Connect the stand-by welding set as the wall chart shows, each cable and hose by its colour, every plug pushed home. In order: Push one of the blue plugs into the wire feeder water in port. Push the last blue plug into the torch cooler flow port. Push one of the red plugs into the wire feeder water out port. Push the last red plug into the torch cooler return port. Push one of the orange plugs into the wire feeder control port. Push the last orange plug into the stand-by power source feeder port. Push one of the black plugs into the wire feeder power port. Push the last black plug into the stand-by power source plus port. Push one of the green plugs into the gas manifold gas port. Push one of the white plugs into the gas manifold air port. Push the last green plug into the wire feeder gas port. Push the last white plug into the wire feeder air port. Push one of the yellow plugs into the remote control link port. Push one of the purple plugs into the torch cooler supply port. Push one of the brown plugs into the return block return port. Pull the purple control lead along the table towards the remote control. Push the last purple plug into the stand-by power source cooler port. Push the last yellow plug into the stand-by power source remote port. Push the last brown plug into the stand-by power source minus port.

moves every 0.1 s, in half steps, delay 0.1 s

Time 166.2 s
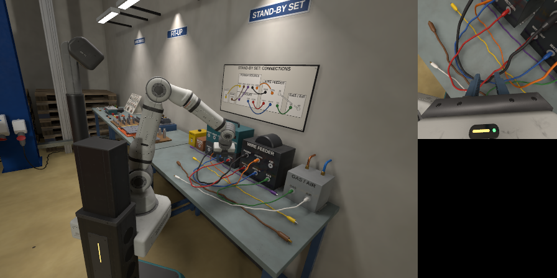C518 R519617498494589545599500512031e444518449

R408518521501464503500
R408520521502462501500
R408524521500462500500
R408526521500464500500
R405528521501464503500
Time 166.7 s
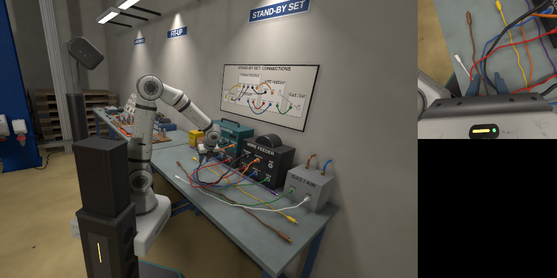C518 R494623504479589541589501545031e437517448

R403532520501462503500
R403538520502464501500
R404542518502466501500
R412544517502470501500
R426546514502474501500
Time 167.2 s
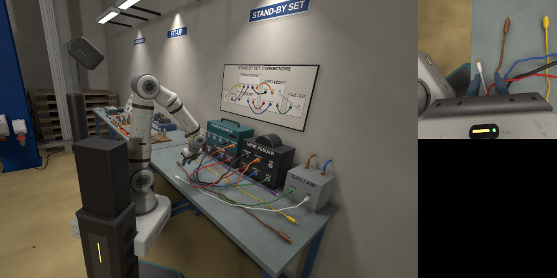C518 R468633509466589532569501572031e435517450

R445540512501480503500
R464532507499486502500
R482520505500492500500
hold
hold
